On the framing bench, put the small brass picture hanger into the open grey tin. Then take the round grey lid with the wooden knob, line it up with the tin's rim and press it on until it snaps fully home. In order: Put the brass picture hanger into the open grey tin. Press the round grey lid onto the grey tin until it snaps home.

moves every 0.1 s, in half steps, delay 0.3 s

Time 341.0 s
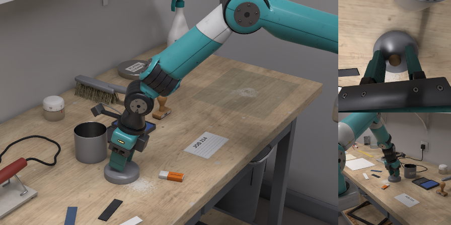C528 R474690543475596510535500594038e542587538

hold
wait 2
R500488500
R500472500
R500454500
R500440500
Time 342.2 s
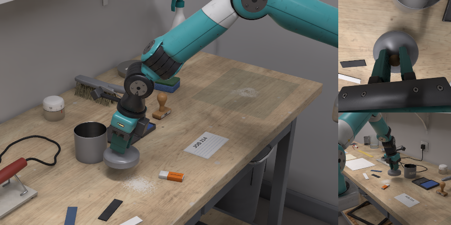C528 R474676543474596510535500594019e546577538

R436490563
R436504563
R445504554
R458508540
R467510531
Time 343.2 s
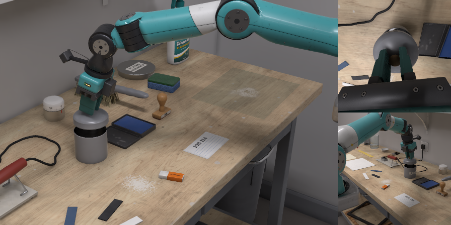C528 R453664564475596509535500594019e540595549

hold
hold
R500504500
R500510500
R500516500
R500518500
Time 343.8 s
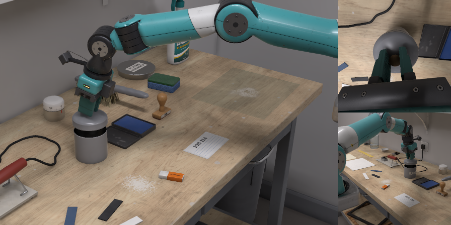C528 R452665564475596510535500594019e540596549

R500514500
R500510500
hold
hold
hold
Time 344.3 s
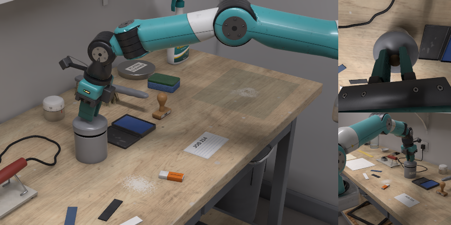C528 R452668564475596510535500594019e539598549

hold
R500504500
R500508500
R500510500
R500510500
R500510500
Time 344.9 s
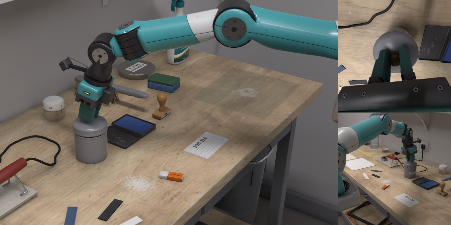C528 R452669564475596510535500594019e539599549

R500510500
hold
hold
hold
R500504500
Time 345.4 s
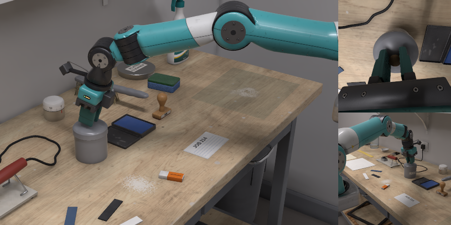C528 R452672564475596510535500594019e539601549

R502510500
R502510500
R500510500
R500512500
R500514500
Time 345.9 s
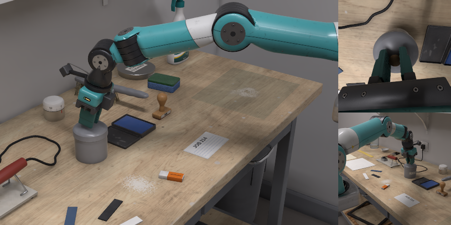C528 R452673564474596510535500594019e539601549

R500516500
R500514500
R500510500
R500506500
hold
hold
R500500500
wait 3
R500500500500500500530
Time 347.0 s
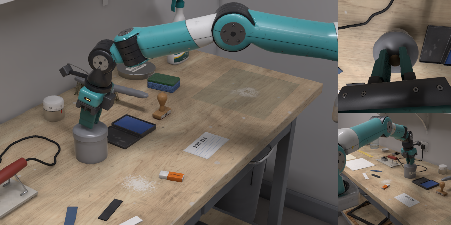C528 R452673564474596510535500594019e539602549

hold
hold
hold
R500498500
R504494498
R508482497
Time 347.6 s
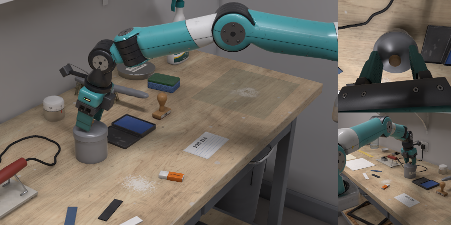C528 R452673564474596510535500594049e539602549

R512466497
R520452496
R537444492
R555446490
R560460494
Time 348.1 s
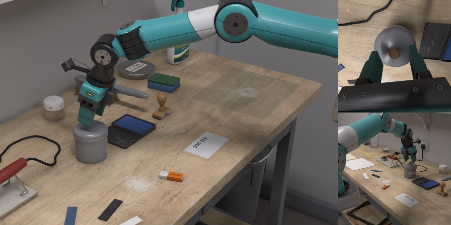C528 R454668564474596510535500594049e540596549

R556476496
R544486498
R530490497
R514496499
hold
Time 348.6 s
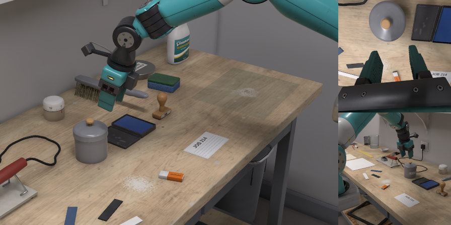C528 R468658562474596510535500594049e548573548

hold
hold
hold
hold
hold
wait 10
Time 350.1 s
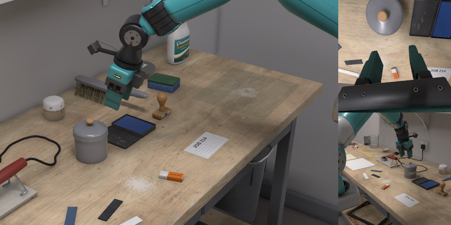C528 R471657562474596510535500594049e551569548

hold
hold
hold
hold
hold
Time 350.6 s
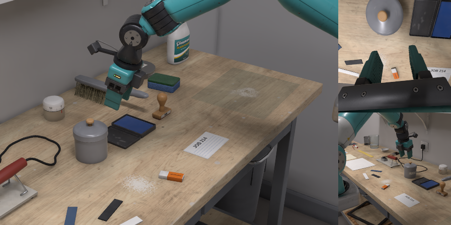C528 R471657562474596510535500594049e551569548

done
